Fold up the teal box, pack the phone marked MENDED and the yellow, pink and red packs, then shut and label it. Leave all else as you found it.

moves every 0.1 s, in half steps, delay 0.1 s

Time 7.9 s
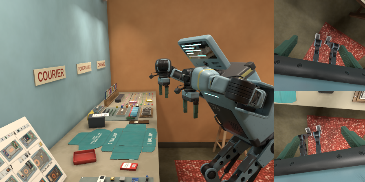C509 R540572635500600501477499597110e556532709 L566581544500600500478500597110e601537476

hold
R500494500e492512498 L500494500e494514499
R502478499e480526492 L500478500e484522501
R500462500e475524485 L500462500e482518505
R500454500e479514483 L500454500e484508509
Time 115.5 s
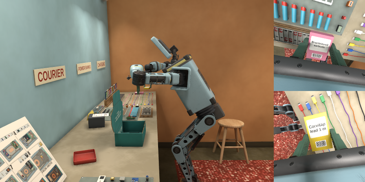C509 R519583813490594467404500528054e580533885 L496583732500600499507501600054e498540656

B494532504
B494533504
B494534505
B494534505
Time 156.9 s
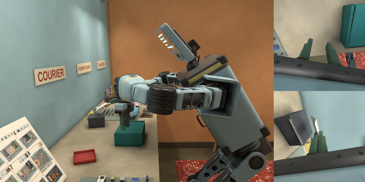C509 R442578638404524486476403497000e550543694 L480586512500600500542500591036e518537445

R500482500501500497500
hold
hold
hold
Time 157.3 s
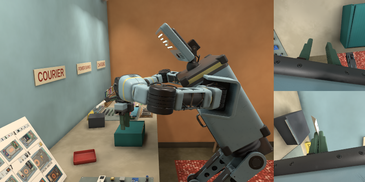C509 R442576638404526486474403496000e551541694 L480586512500600500542500591036e518537445

B496502500
B484505500
B470510500
R508492497 B461513500
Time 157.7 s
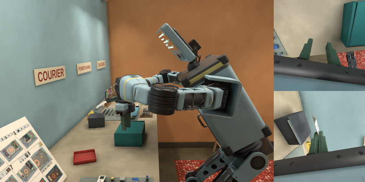C509 R446577635404526486474403497000e556541691 L485586510501600500542500591036e524537442

B463512500
L499500498 B475508500
hold
hold
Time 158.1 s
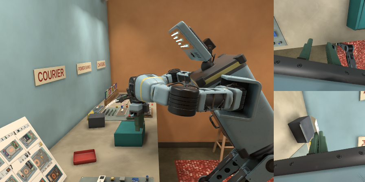C509 R459575630404525486475403496000e567541686 L498585504499600500542500591036e535537437

hold
hold
hold
hold
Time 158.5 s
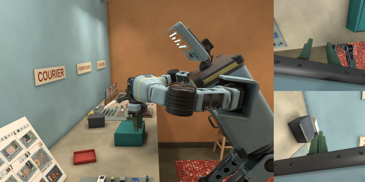C509 R458576630404526486475403496000e567541686 L496585505500600500542500591036e534537437

hold
hold
hold
R508500487500502500500 L491500508500496500500
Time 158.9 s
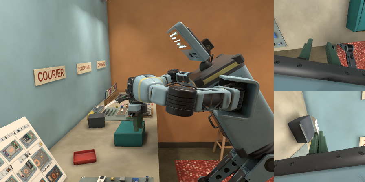C509 R458576630404526486475403496000e567541686 L496585505500600500542500591036e534537437

R515504473500504500500 L479502522500492500500
R528508449500506500500 L461502542500486500500
R539510429500508500500 L445504558500480500500
R551512411500510500500e454504466 L433504571500476500500
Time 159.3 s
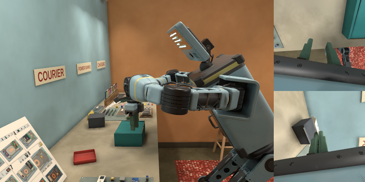C509 R463577620404526490475403498000e563542684 L488586513500600500533500594036e527537446

R555512404502512499500e440504452 L427504577500474500500
R556512398502512499500e431506443 L429504573501474502500
R559516398502512499500e425514428 L440508564500478500500
R557506400501512502500e425514413 L454498546499484503500
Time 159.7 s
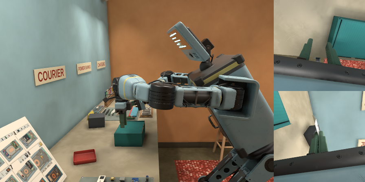C509 R476580599403526499474403499000e549544672 L474587528501600500515500599036e519537465

R557510400500512500500e427522402 L470500531499490503500
R555514401500512500500e432528391 L485502513501494502500
R550516404500512500500e440528386
R537518413501508502500e455526393
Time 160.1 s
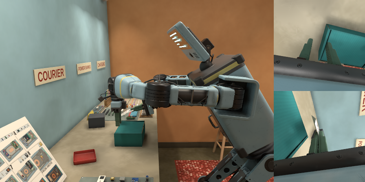C509 R488582578404526507474403502000e534549649 L470587533500600500510500599036e517537471

R525524427501506502500
R512530448
R505536465
R505540482
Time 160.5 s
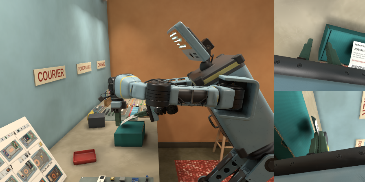C509 R491588566404526510474403503000e530555634 L470587533500600500510500599036e517537471

R507540493 L501500502
R508538497 L502500513
R507532500e501514494 L502502528
R506522501 L504504548
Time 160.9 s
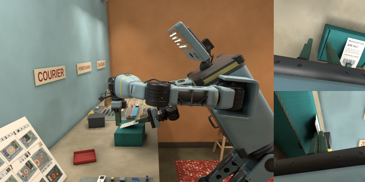C509 R493596565404526510474403503000e530560632 L470587535500600500510500599036e517537473

R503514501 L506508569
R502508499 L509510591e490496577
L509512601
L511514600
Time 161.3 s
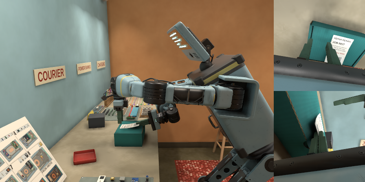C509 R493598565404526509475403503000e530561632 L472589553500600500510500599036e515537488

L509522591
L506534569
L504542548
R500500500 L501544526
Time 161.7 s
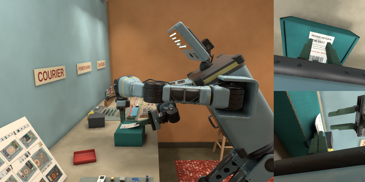C509 R493598565404526509474403503000e530561632 L474596569500600500510500599036e515541503

L500540510
L501528502
L500516500
hold
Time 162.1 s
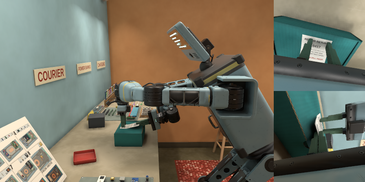C509 R493598565404526509474403503000e530561632 L474602570500600500510500599036e515544504

hold
R500496500500500500514
R500492500
R502492499
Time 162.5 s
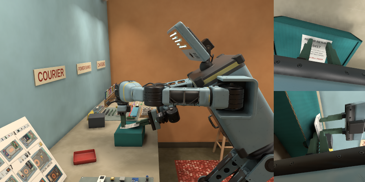C509 R493597565404526509475403503014e530561632 L474602570500600500510500599036e515544505

R504496499
R509498499
R516498499 L499506498500500500500
R523498498501498497500
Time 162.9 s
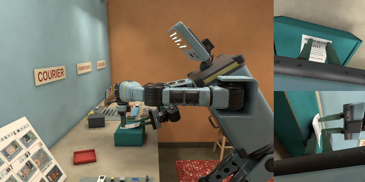C509 R495597565404526509475403503014e530561632 L474602570500600500510500599036e515544505

R533496499500496493500
R537494504501490484500
R536490509502484474500e506474540 L500504500
R528486519500476466500e513456569 L504496499
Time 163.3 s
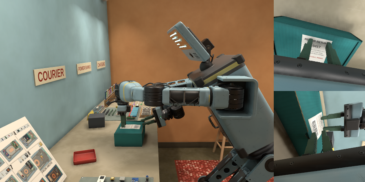C509 R503595565407536503464407500014e531559636 L474602570499600500510500599036e515544505

R521482530503472459507 L512486499
R513480547507470454500 L529484497e497484475
R509476562510468452515 L543492495e495488472
R504474580512468450500 L531512496e498500477
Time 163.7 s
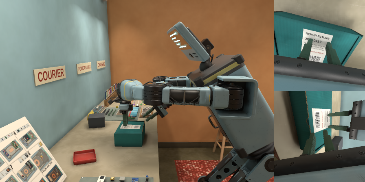C509 R506591575424564486438423484030e539546658 L479599569499600500510500599036e515542500

R502474594515470451510 L512524499
R499474600516470450500 L502520499
R500474598517470451507 L501506502
R500474588514472456500 L504498499
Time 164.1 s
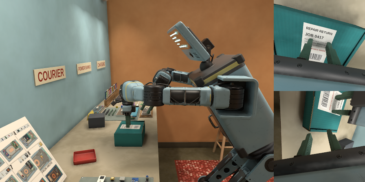C509 R505585596455588483422452460047e556535678 L481602569499600500510500599036e515543499

R501480575513476462503 L513488498
R500488556511482473500 L532484497
R501492533507488483500 L545490495
R501496516 L532508497
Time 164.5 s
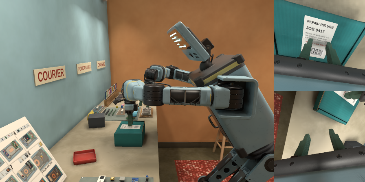C509 R505582608477596485420472447050e560534681 L487600569499600500510500599036e515542496

R501498504502498496500 L512522499
L500520500
L500506500
L504496499
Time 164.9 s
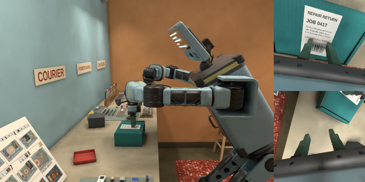C509 R505582609479597485420474446050e560533681 L489602568499600500510500599036e514543495

L512486499
L529484497
R500500500 L543492495e500486483
L531508496
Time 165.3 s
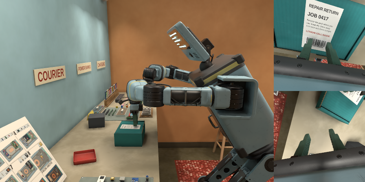C509 R505582609479597485420474446050e560533681 L494600568500600500510500599036e514541493

L512520499
L501520502
L498508501
hold
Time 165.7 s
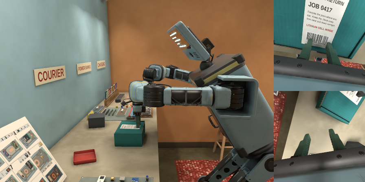C509 R505582609479597485420474446050e560533681 L496602567499600500510500599036e514542492

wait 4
R498500501
hold
hold
L500492500
L499476496500500500504
L497456478
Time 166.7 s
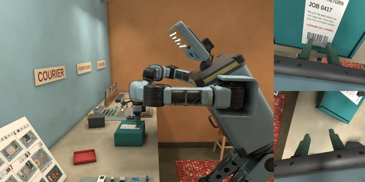C509 R505582609479597485420474446050e560533681 L496600567500600500510500599040e514541492

R500500500 L498448455500500500509
L499452425
L498462402502500499510e511482407
L495472387e519482397
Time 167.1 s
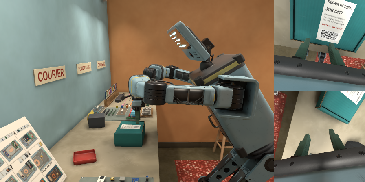C509 R505582609479597485420474446050e560533681 L495590553499600500510500599059e516537477

L496476381499500498510
L497476380
L498478382500500500508
L497480390e542498413
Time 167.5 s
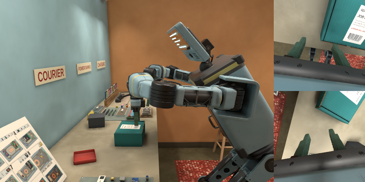C509 R505582609479597485420474446050e560534681 L494585527500600501510499599077e523535455

L496482400499500498503e544492426
L499486428
L500494454
L498496480
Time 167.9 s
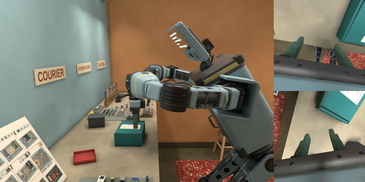C509 R505582609479597485420474446050e560534681 L494582511500600501510499599080e530535442

hold
L500500500
hold
hold
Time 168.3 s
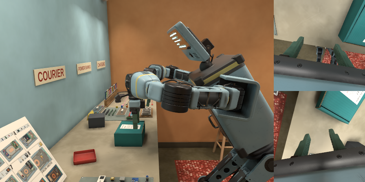C509 R505582609479597485420474446050e560533681 L494582510500600500510500599080e531535442

hold
hold
hold
hold
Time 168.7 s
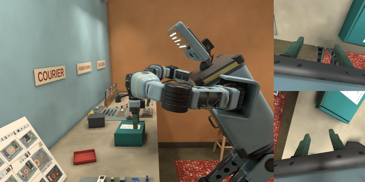C509 R505582609479597485420474446050e560533681 L494582510500600500510500600080e531535442

done
